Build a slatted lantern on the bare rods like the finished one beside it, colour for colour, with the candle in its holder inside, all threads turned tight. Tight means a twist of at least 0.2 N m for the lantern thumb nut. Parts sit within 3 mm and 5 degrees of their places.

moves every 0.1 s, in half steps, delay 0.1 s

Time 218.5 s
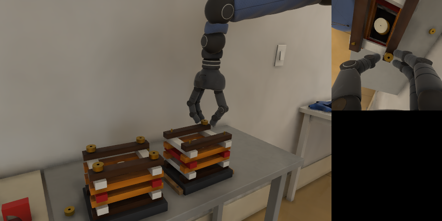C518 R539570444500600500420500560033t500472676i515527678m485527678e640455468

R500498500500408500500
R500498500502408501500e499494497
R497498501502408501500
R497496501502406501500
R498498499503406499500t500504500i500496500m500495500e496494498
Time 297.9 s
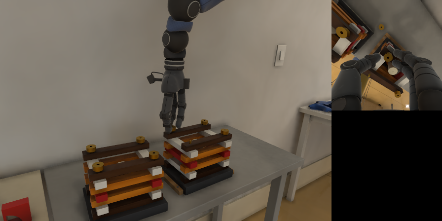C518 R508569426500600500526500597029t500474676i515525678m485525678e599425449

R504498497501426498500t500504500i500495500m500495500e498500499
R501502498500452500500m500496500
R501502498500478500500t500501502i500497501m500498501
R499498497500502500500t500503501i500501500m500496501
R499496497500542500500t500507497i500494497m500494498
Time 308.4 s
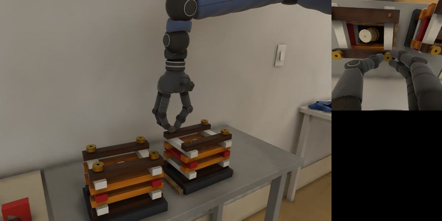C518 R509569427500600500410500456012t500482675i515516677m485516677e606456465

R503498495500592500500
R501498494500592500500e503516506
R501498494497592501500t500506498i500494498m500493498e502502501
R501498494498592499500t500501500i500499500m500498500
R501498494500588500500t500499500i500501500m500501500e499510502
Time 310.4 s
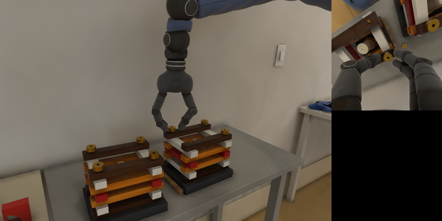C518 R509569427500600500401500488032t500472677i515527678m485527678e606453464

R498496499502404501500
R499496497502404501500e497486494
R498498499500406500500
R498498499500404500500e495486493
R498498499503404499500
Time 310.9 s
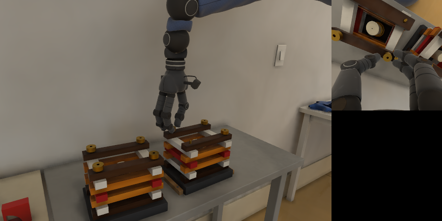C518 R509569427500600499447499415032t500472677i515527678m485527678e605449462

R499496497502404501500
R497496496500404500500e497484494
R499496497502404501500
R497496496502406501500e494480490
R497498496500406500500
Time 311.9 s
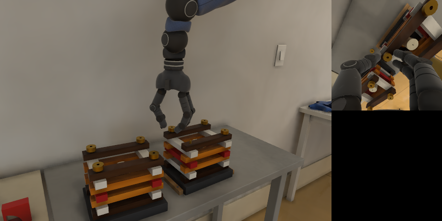C518 R508569427500600500598500478032t500472677i515527678m485527678e602437456

R501498494502404501500
R500496496502404501500e493478487
R500496496500406500500
R503498495500406500500
R503498495502404501500e494480486
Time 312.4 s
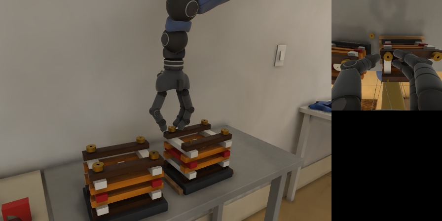C518 R508569426500600500583500556032t500472677i515527678m485527678e600431453

R502496496502404501500
R503496495501404498500t500505500i500494501m500493500
R504498497501404498500i500490501m500489500e491480486
R502498496500408500500t500505500i500494500m500495500
R502498496500428500500t500505500i500494500m500494500e501502503
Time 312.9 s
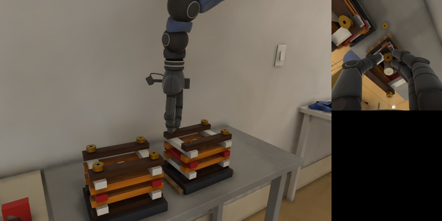C518 R508569426500600500499500600021t500477677i515520679m485520678e598424448

R501500498500452500500t500505500i500498500m500499500
R501502498500478500500t500505498i500494498m500495498
R500500496500502500500t500510495i500490496m500491496
R500498496500542500500t500506497i500492497m500493498
R497498496500578500500t500508497i500491497m500492497
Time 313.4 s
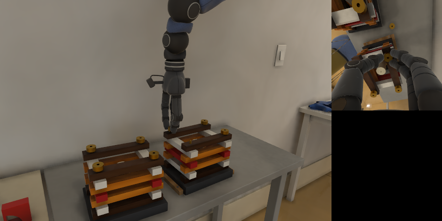C518 R508570426500600500490500600013t500482675i515518678m485517677e599425449

R497498496500596500500t500511495i500488495m500489496e506528519
R497498496500600500500t500512495
R497496496500600500500t500513495i500488496m500488496
R499496497500600500500e507528517
R499496497500598500500i500487496m500488496
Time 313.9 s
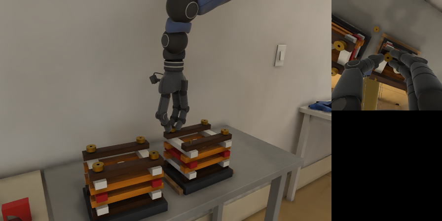C518 R508570426500600500566500575012t500482675i515517678m485516677e600431453

R499498497500598500500e506526514
R500498500500598500500t500511495i500489495m500490496
R501496498500598500500t500511496i500490496m500491497
R501498498500598500500t500510496e506526514
R501498498500598500500i500491497m500492497
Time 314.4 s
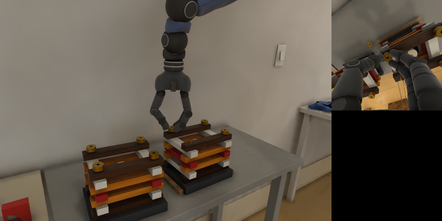C518 R508570427500600500599500483012t500482675i515516678m485516677e602439457

R501498498500598500500e504524513
R501498498500598500500t500510496
R503498499500598500500e505526512
R503498499498598499500i500492497
R503498499498598499500e505524512
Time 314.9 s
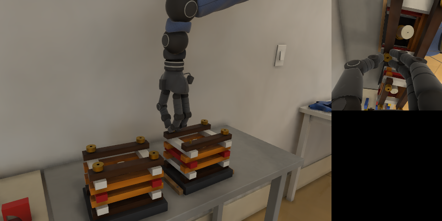C518 R508570427500600500546500411012t500481675i515516678m485515677e604445460

R504498497500598500500
R504498497500596500500e504522509
R504498497500594500500
R505498496500594500500e504522509
R505498496498594499500
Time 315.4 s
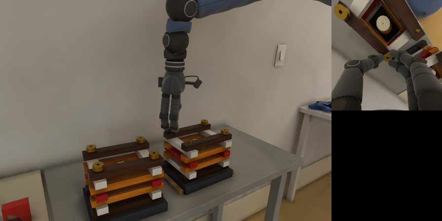C518 R509570427500600500459500409012t500481675i515516678m485516677e605450462

R503498495498594499500e504520509
R503498495500594500500
R503498495500594500500e503518506
R503498495498594499500
R503498495498594499500
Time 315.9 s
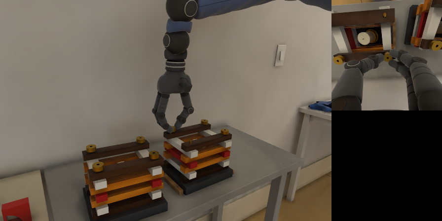C518 R509570427500600500403500475012t500482675i515516678m485516677e606454464

R503498495500594500500e503522508
R501498494500594500500t500508497i500493497m500493497
R501498494500594500500t500503499i500497499m500497499e502516505
R501498494500594500500t500499500i500501500m500501500
R501498494500568500500t500497500i500501500m500502500
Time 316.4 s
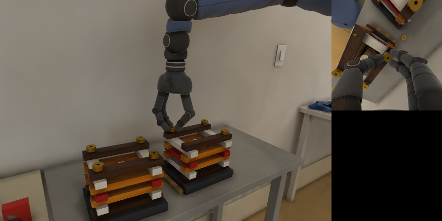C518 R509570426500600500415500552013t500482675i515517678m485517677e606458465

R500498496500530500500t500496500i500502500m500502500
R501498498500508500500t500495500i500504500m500503500
Rt500494501i500509500m500508500
Rt500494501i500510500m500509500
Ri500507500m500506500
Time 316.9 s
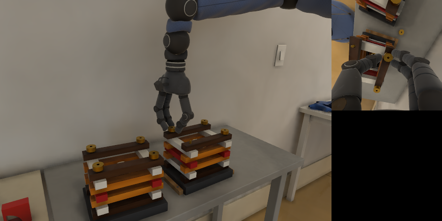C518 R509570426500600500428500570028t500474676i515525678m485525678e606460466

Ri500502500
R500496496500490500500e500482496
R499494497500472500500e501474494
R499492497502448501500i500499500
R500496500500426500500t500499500e504488497
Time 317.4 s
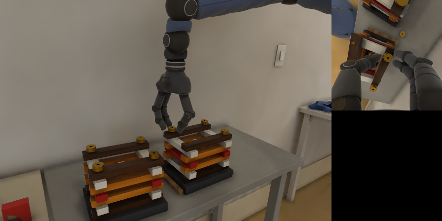C518 R509569426500600500419500558033t500472676i515528678m485527678e605456465

R500496500500412500500
R500496500500406500500
R501498498502406501500e500488496
R500498500502408501500
R498496499500408500500e497484494
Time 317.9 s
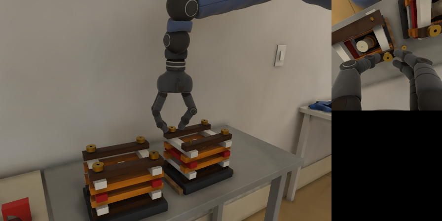C518 R509569427500600500402500479033t500471676i515527678m485527678e606452463

R498496499501406498500
R498496499502404501500
R496498498502402501500e498486495
R498498499502402501500
R497496496500402500500e494480490
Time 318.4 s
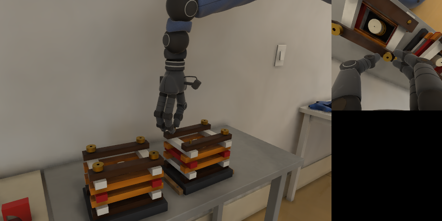C518 R508569427500600500456500410033t500471676i515527678m485527678e605447461

R497496496501402498500
R497496496502402501500
R498498495502404501500e497486494
R499498497502404501500
R497496496500402500500e492482489
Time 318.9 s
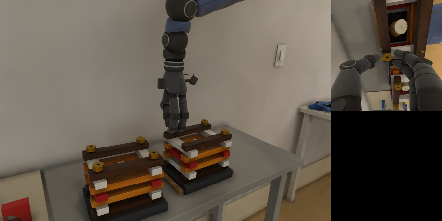C518 R508569427500600500545500411033t500471676i515527678m485527678e603442459

R500498496501402498500
R499496493502402501500
R499496493502402501500e495480488
R500496496500404500500
R500498496500402500500e493480487
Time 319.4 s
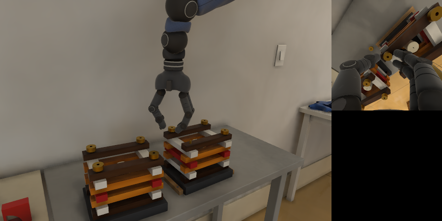C518 R507569426500600500598500483033t500471676i515527678m485527678e601436455

R502498496502402501500
R503496495502402501500
R501496494500404500500e493480487
R503496495500402500500
R503498495500402500500
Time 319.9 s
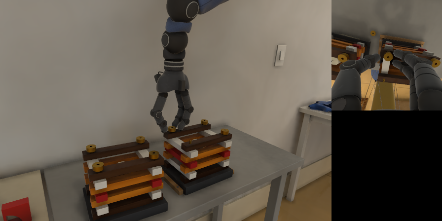C518 R508569426500600500567500574033t500471676i515527678m485527678e599428451

R504498497502404501500t500503500i500496500m500496500e492480485
R502496496502402501500t500504500i500495500
R502496496502404501500t500504500i500495500m500496500
R503500499500426500500t500504500i500495500m500496500e501512507
R503502499500450500500t500504500i500495500m500496500e510538525
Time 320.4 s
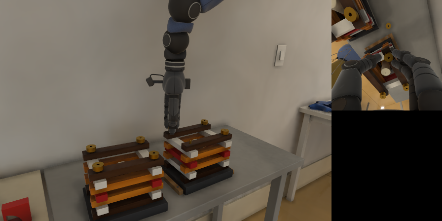C518 R508569426500600500488500599024t500476676i515522678m485523678e598423448

R503502499500474500500t500504500i500495500m500496500e510542528
R501498498500498500500t500504500i500499500m500496500e508540524
R498496495500538500500t500504500m500496500e511560535
R498498495500576500500t500504500m500496500
R499498497500594500500t500504501m500500499
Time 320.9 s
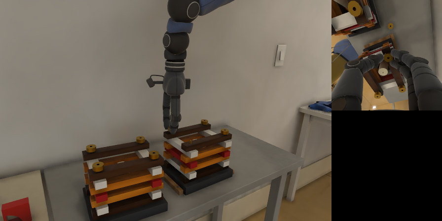C518 R508570426500600500496500600016t500481676i515520678m485520678e601433454

R497498496500596500500t500501499i500497499m500498499
R497498496500596500500t500513494i500488496m500490496
R498498499498596499500t500523488i500479492m500481493
R498498499498598499500t500528485i500475489m500477490e502522510
R499496497500598500500m500479491
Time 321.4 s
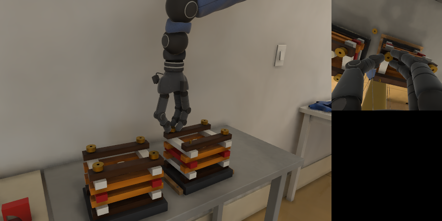C518 R508570426500600499576500565011t500483676i515518678m485516677e603442459

R499496497500596500500i500477490
R501496498500592500500t500527486e500512504
R501496498500590500500e497504501
R501496498500592500500
R501496498498594499500e503518508
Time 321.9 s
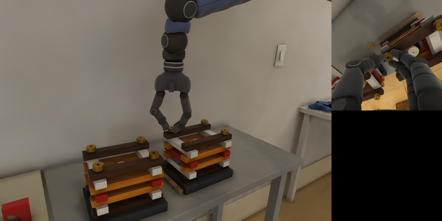C518 R507570427500600500598500482011t500484675i515517678m485516677e603445460

R504496497498596499500
R504496497500596500500
R504496497500596500500e503522508
R504496497498598499500
R505496496498598499500e503522508
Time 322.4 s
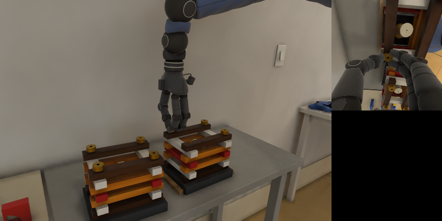C518 R508570428500600500538500407010t500483675i515517678m485516677e605451463

R505496496498596499500
R503496495500596500500e503518506
R504496493500596500500
R504496493498596499500e503518506
R504496493498598499500e503516506
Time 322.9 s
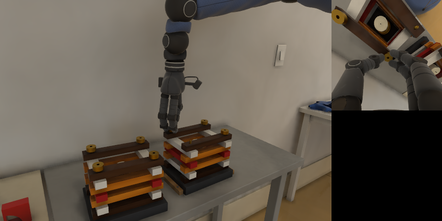C518 R508570428500600501458500409011t500483675i515517678m485516677e605455464

R504496493500598500500e505518507
R502496492499586502500e504504502
R501496494499566502500e500472491
R499496493500552500500e495454484
R499496493500548500500e497472489
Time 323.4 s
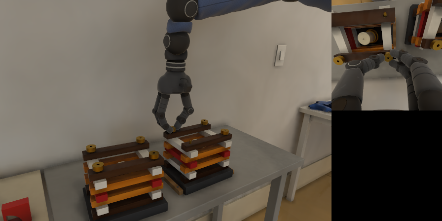C518 R509570427500600500407500463011t500484675i515517678m485517677e606454464

R499496493500536500500
R498496495499518502500
hold
hold
R498496495500512500500
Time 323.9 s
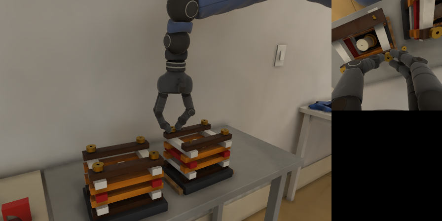C518 R509570427500600500402500483011t500484675i515517678m485517677e605450463

R498496495500524500500
R498496495500530500500
R498496495499528502500e503506504
R498496495499518502500
hold
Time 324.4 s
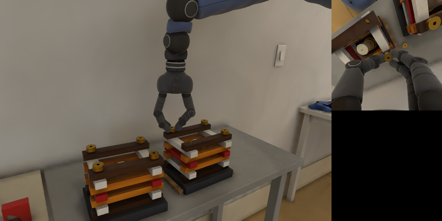C518 R509570427500600500400500502011t500484675i515517678m485517678e605451463

hold
R498496495500514500500
R498496495500526500500
R498496495500530500500e500488496
R498496495499528502500e498476490
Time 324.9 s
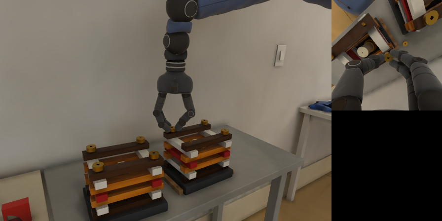C518 R509570427501600500401501514011t500484675i515517678m485518678e605451463

R497496496501520503500
Ri500480491m500476490
R498498499
R498498499500502500500
hold
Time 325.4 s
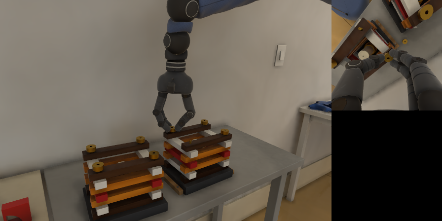C518 R509570426500600500403500524011t500484675i515516677m485519678e605448462

hold
R498498499499512502500e504504502
R498498499499524502500
R498498499502528501500
R500498500502528501500m500474489
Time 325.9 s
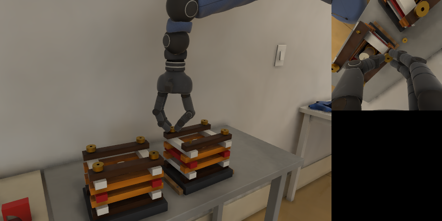C518 R509570426501600500406501535010t500484675i515514677m485520678e604448461

hold
R502500501499506502500i500487494m500472487
Rt500518491i500487494m500475489
hold
Rt500514493i500490495m500481492
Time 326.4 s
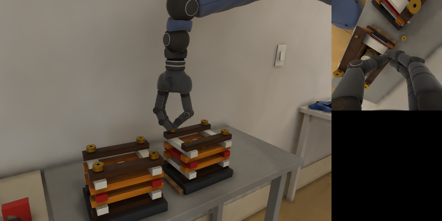C518 R509569426500600499410500544000t500492672i515508675m485520679e605449462

Rt500505498i500497498m500493498
Rt500499500i500501500m500501500
Rt500498500i500503500m500502500
Rt500496500i500504500m500503499
Rt500495501i500506501m500503500
Rt500484504i500517503m500508500
Rt500478506i500522504m500508500
Rt500475507i500525505m500504500
Rt500488503i500520504m500500499
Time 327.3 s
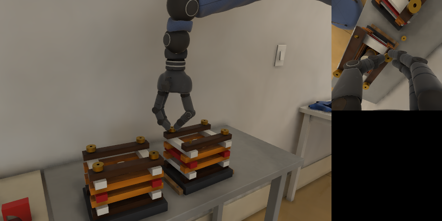C518 R509569426500600499410500544020t500479674i515517675m485527678e605449462

Rt500499501i500503502m500498500
Rt500504500i500496500
Ri500493499m500499500
hold
hold
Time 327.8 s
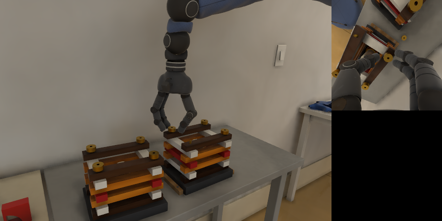C518 R509570426500600500410500544035t500470677i515529678m485527678e605449462

R500496500500484500500i500499500
R500494500502464501500e498490495
R501496498502438501500
R499496497501418498500
R498496499501408498500e495484493
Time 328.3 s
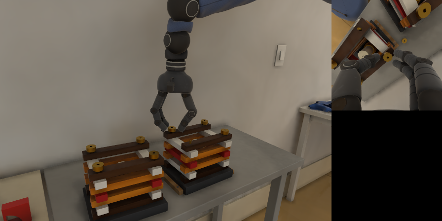C518 R509570427500600500402500519034t500471677i515527678m485527678e605447461

R498498499502404501500
R500498500502402501500e499482493
R500498500500402500500
R498496499500402500500t500506500i500495500m500495500e494482490
R496498498502402501500
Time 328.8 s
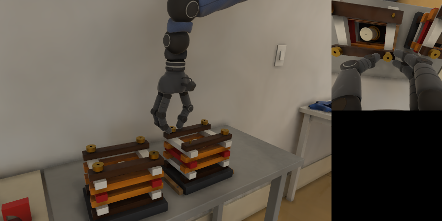C518 R509570427500600500431500428033t500471677i515527678m485527678e604440458

R496498498503408499500t500506500i500495500m500495500
R498500499501430498500t500506500i500495500m500495500e492488494
R499500497500456500500t500506500i500495500m500495500
R500498496500480500500t500506500i500495500m500495500
Rt500501499i500500499m500495500
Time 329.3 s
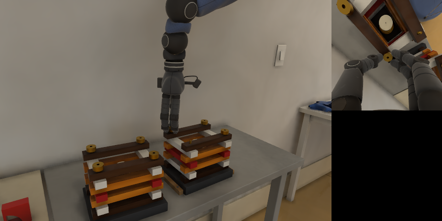C518 R508570428500600500488500401018t500480677i515520678m485519678e602437456

Ri500501500m500495500
R499500497500506500500t500510496i500494498m500495498
R501498498500518500500t500522491i500485495m500487494
R501498498500530500500t500525489i500482493m500485493
R502498496502536501500t500525489i500482493m500484493
